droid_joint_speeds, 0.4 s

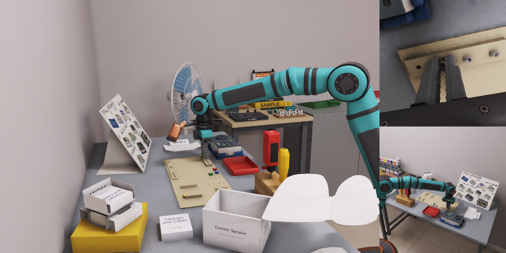R joints 45 19 87 0 73 -42, 607 -555 30, 0 0 -100, 6 100 0, 8. Camera 998 720 515, -24 -94 -26, -96 26 -4

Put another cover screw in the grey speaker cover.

[0.01, -0.03, -0.07, 0.00, 0.09, -0.01, 1.00]
